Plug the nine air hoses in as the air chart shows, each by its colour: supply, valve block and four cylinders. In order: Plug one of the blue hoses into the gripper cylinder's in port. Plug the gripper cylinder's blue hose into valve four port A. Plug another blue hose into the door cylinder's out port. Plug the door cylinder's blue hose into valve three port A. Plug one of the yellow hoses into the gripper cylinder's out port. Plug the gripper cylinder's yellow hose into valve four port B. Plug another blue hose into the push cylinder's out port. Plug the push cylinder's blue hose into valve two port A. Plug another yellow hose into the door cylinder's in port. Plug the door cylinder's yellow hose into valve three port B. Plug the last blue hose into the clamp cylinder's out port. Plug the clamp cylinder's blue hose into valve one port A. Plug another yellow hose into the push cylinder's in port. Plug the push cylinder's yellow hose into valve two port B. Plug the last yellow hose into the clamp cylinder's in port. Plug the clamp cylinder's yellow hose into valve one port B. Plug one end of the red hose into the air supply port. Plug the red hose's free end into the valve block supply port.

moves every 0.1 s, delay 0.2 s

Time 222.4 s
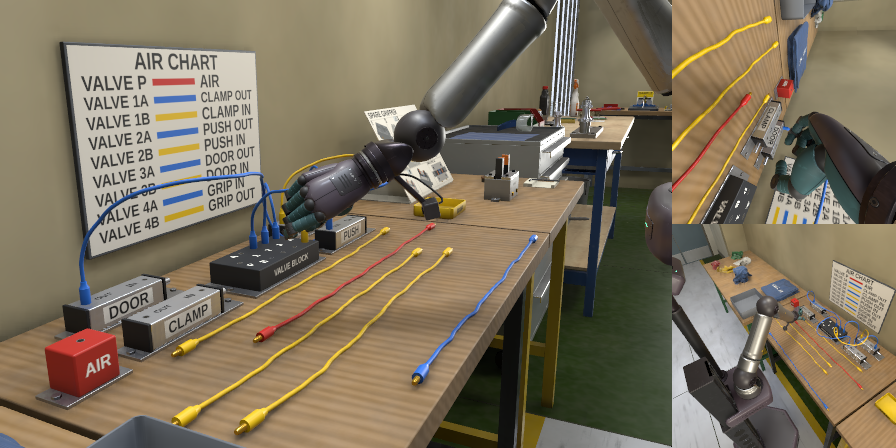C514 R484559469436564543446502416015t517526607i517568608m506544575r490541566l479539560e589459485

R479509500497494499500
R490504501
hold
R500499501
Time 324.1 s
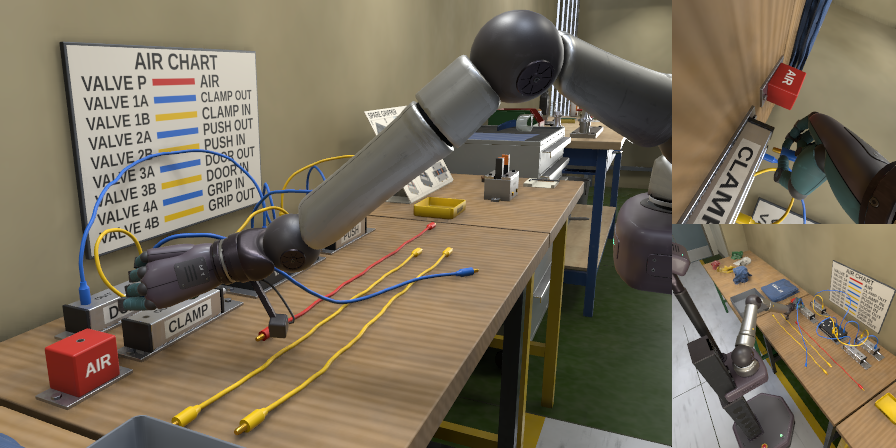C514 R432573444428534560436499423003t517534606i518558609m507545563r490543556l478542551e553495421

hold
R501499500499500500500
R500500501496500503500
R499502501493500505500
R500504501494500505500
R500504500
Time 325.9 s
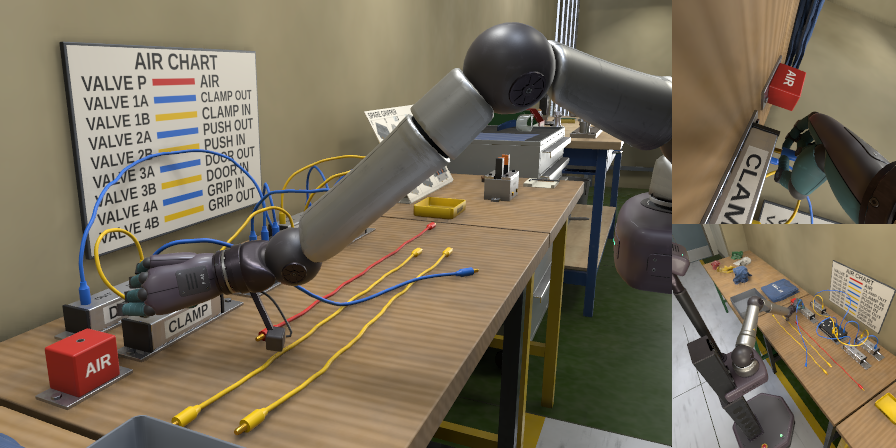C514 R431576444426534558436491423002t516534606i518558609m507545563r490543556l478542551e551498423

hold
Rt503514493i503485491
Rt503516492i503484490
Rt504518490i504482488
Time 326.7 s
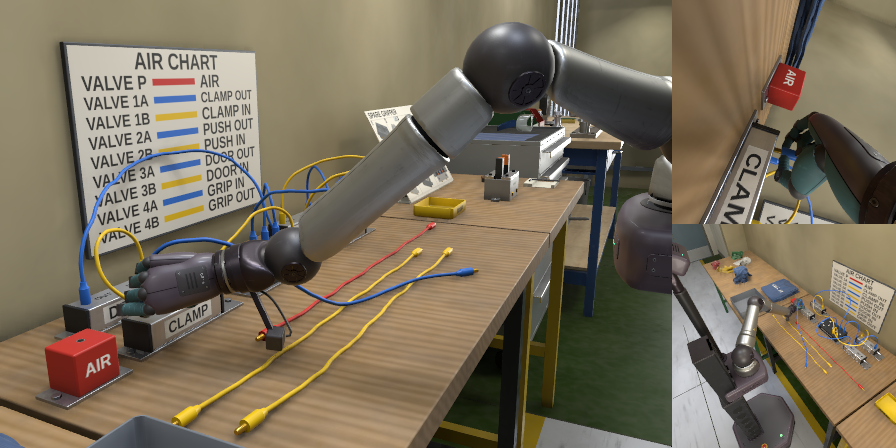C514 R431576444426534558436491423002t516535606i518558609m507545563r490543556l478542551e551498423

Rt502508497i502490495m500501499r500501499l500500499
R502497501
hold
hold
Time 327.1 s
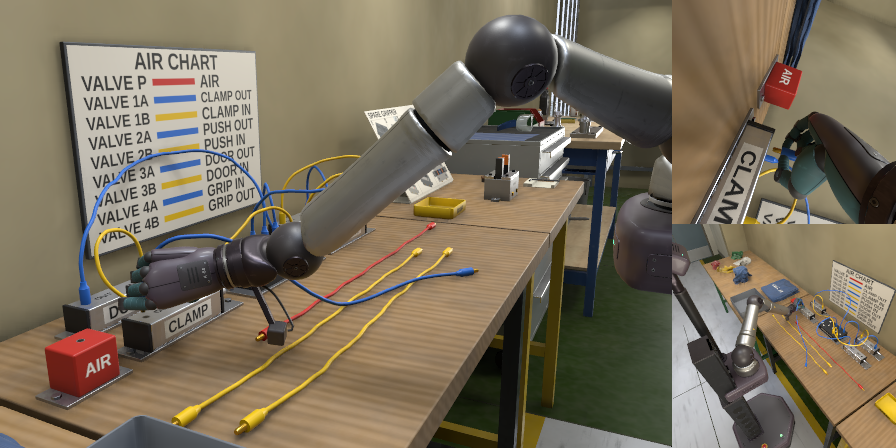C514 R432574444426534558436491423002t517534606i518558609m507545563r490543556l478542551e552496423

R501498500
hold
R501499500499500498500
R501501500498500496500
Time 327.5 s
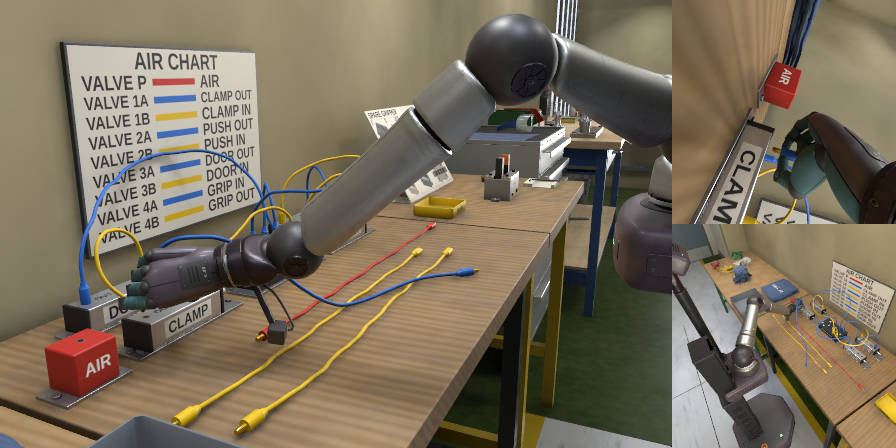C514 R432574444426534558436491423003t517534606i518558609m507546562r490544555l478542550e552496423

R501502500
R501503500
R501503499
R502503500
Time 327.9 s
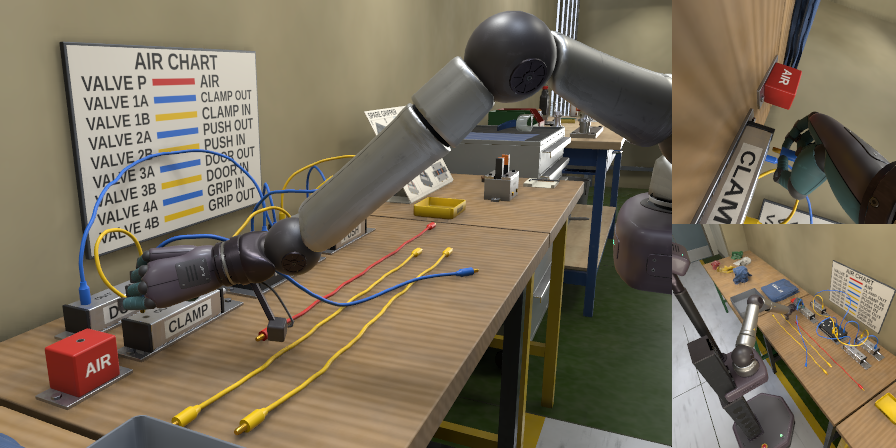C514 R432574444427537557436492424003t517534606i518558609m507546562r490544555l478542550e551495424

R502502500
R502502500
R501502500
R501503501
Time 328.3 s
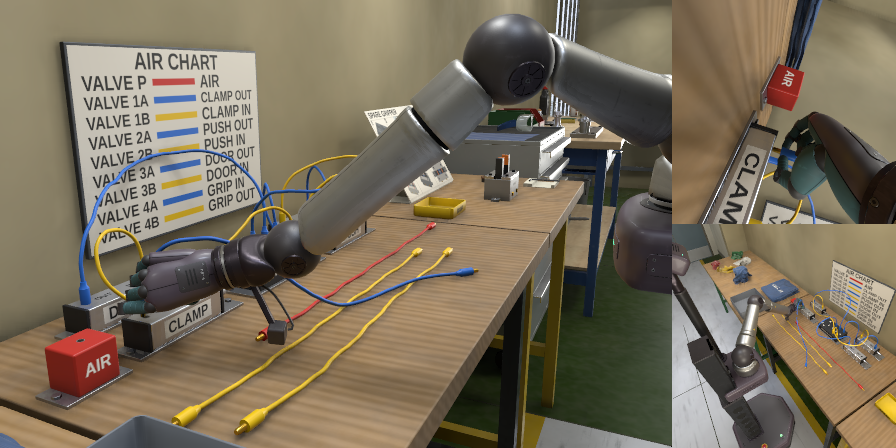C514 R432576444427538557436492424003t517534606i518558609m507546562r490544555l478542550e551496424

R501504501t502510496i502489494m500499501r500500501l500500501
R501506501t502512495i502488493
R501499500t503514493i503485491
hold
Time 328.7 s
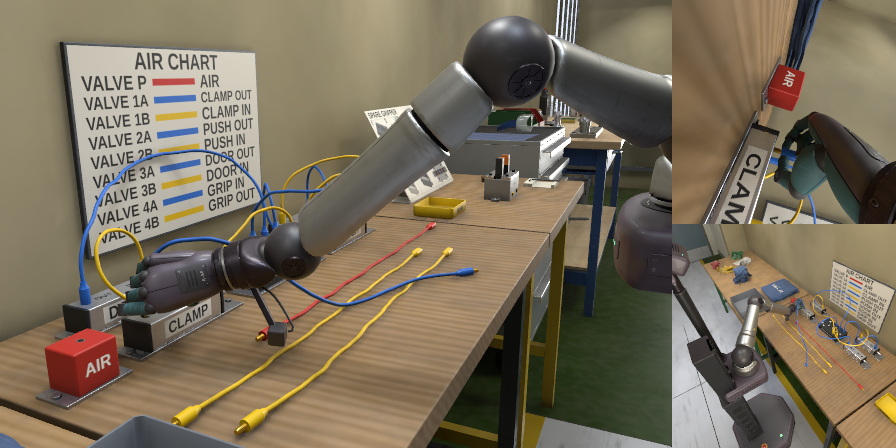C514 R432576444427538557436491424003t516534606i518558609m507545562r490544555l478542550e551497424

hold
hold
hold
hold
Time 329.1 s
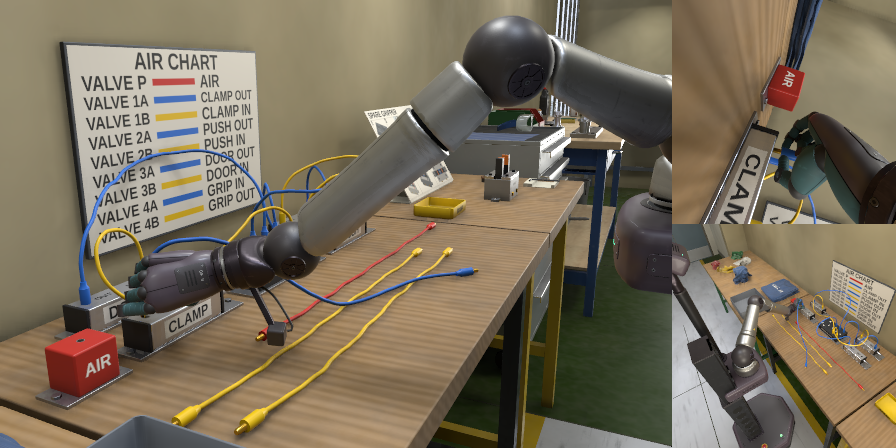C514 R432576444427538557436492424002t516534606i519557609m507545563r490544556l478542551e551496424

R502497501t503516492i503484490
R502495502t503517491i503483489
R502492502t503516492
R502491501t502511495i502488493m500501499r500500499
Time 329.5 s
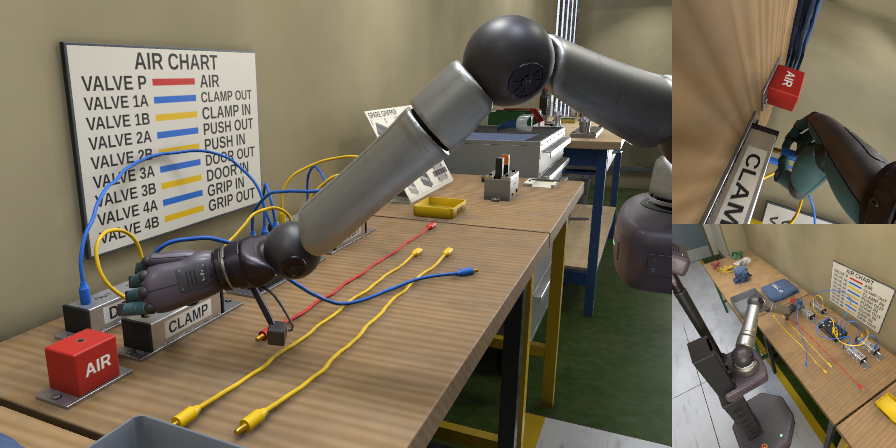C514 R432576444427538557436492424002t516534606i518557609m507545563r490544556l478542551e551496424

Rt502509497i502491495
hold
Rt502509496
hold
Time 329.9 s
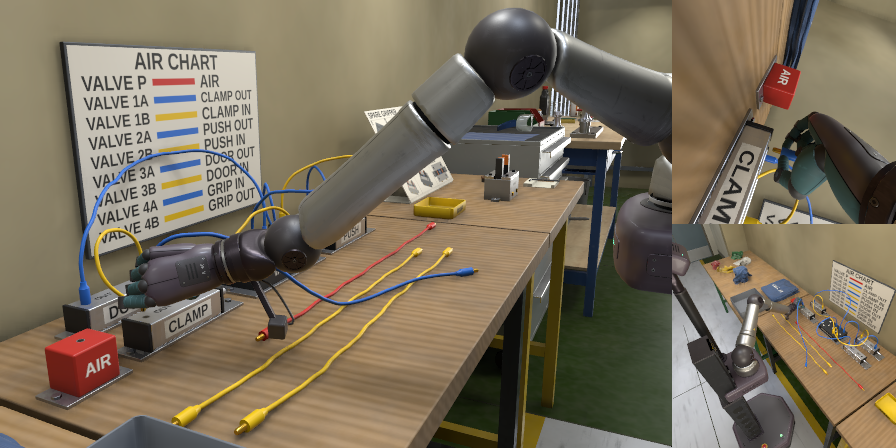C514 R432574444427538557436492424003t517534606i518558609m507546562r490544555l478542551e552494424

hold
R502500500500500502500
R504501500501500504500
R505503499501500505500
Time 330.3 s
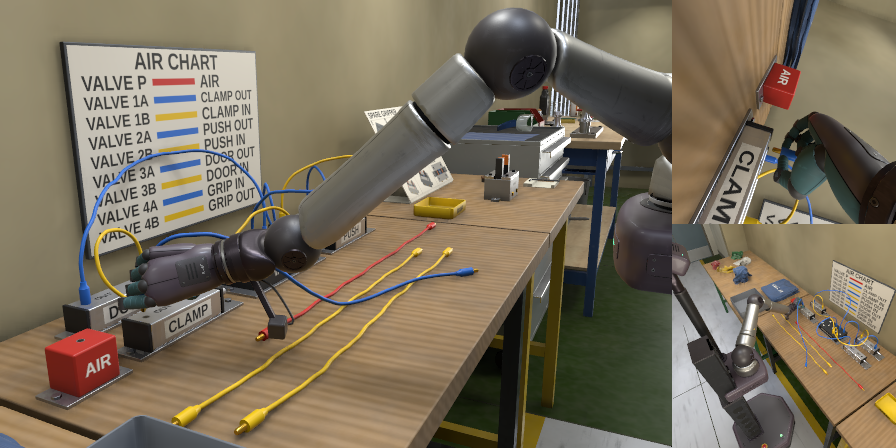C514 R432574444427538557436492424003t517534606i519558609m507546562r490544555l478542551e552494424

R504503499
R502503500
R501502501
R501502501
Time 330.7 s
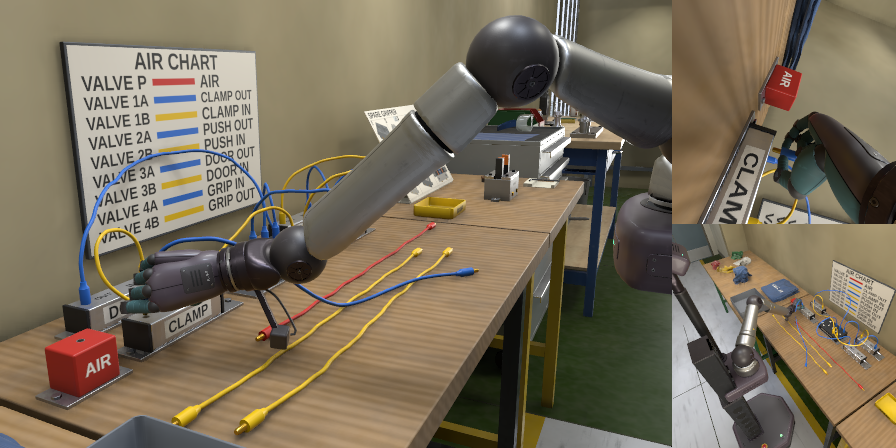C514 R433575444425534557436489424003t517534606i519558609m507546562r490544555l478542551e552497422

R501501501
R501502501
hold
R501502501
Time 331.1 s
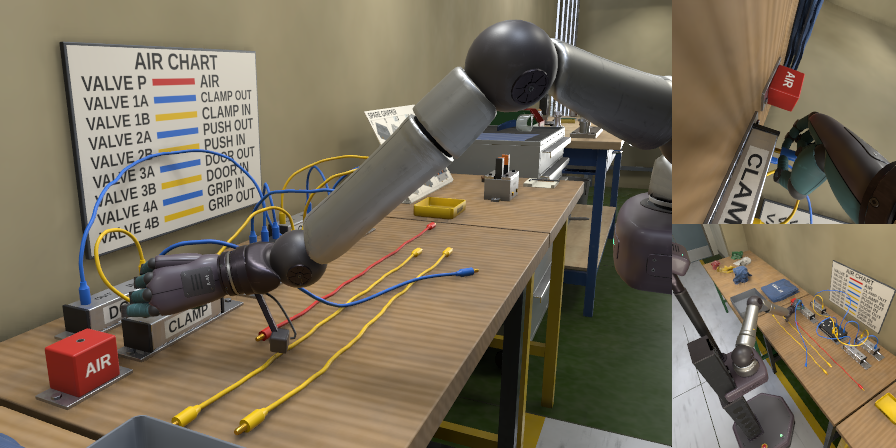C514 R433576444425534557436489424003t517534606i519558609m507546562r490544555l478542551e551498422

R500504501
R500505501t502510496i502489494m500499501
R501499500t502512495i502487493r500500501
R501498501t503513494i502486492
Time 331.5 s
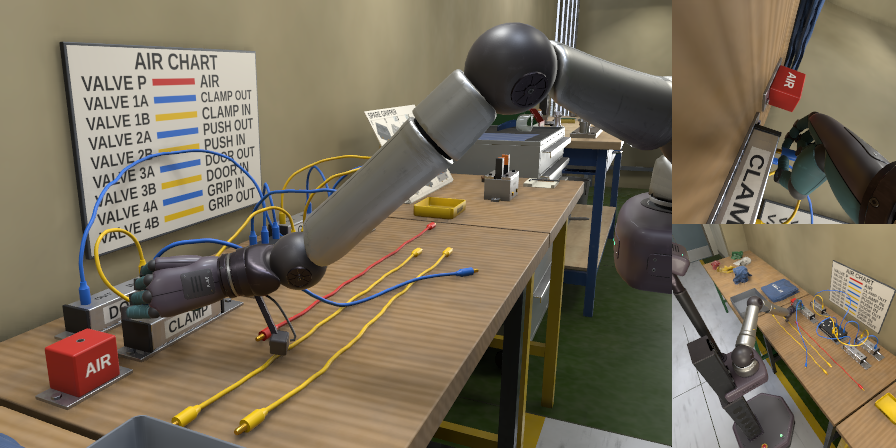C514 R433577444425534557437489423003t516534606i519558609m507546562r490544555l478542551e551499422

hold
hold
Ri503487492
hold
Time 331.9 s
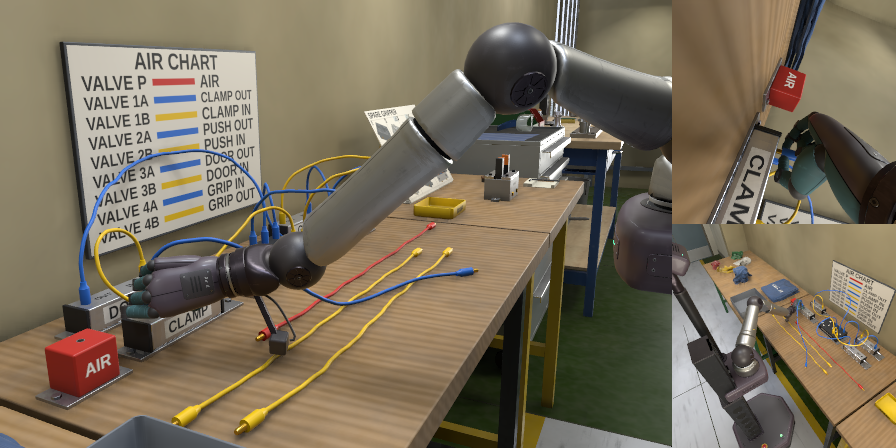C514 R433577444425534557436489424002t516534606i518557609m507545563r490544556l478542551e551498422

Ri503488493r500500499
R501500502t502509496i502491495m500501499
R501502503i500490494
R503505505t502511495i498489493
R503505504t502513494i501487492
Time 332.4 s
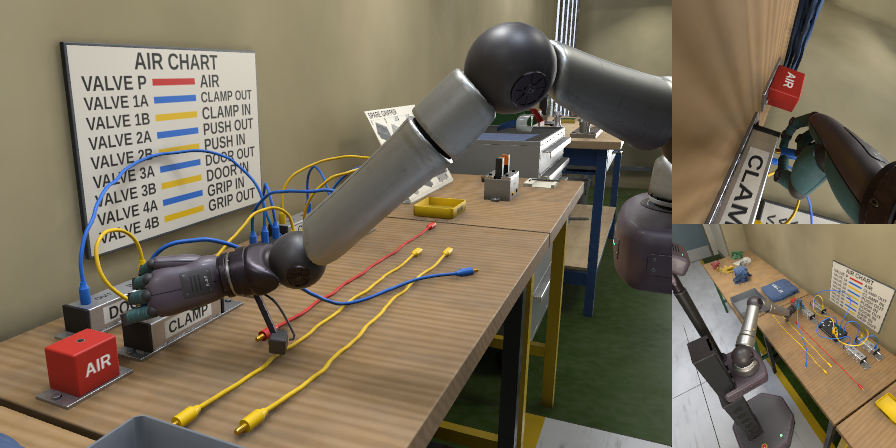C514 R432576444425534557437489423003t517534606i521557609m507545562r490544555l478542551e551499422

R503507504t503514493i502485491m500499501
R503508504t503516492i500484490
R503506504t503517491i500482489
R501502502t504517491
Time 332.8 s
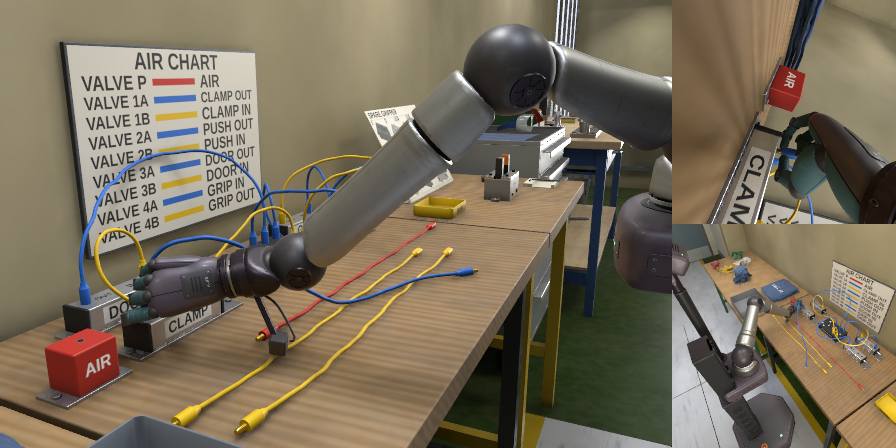C514 R433577444425533557437489423002t516535606i522558609m507545562r490544555l478542551e551499422

R500501501i504482489
R501501502
R501501502
hold
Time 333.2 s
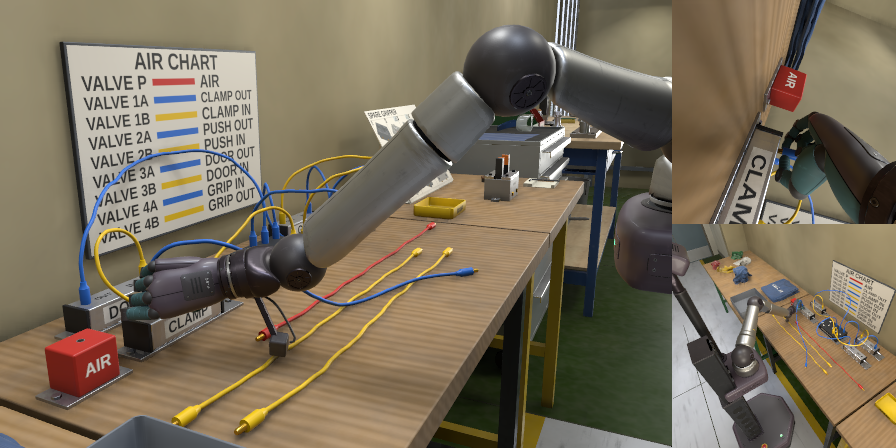C514 R433577444425534557437489423001t515535605i519558608m507545563r490544555l478542551e551499422

hold
R501499500500500500500
hold
hold
hold
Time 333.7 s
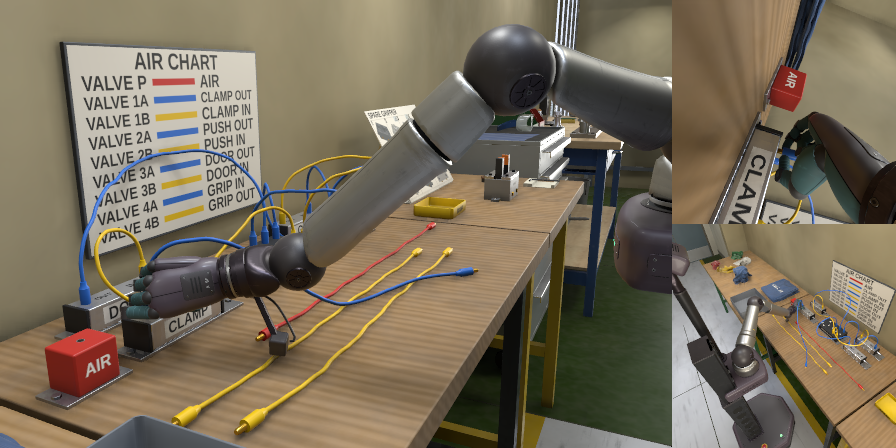C514 R433577444425534557437489424001t516535605i518558608m507545563r490544555l478542551e551499422

hold
hold
hold
hold
Rt503515493i503485491
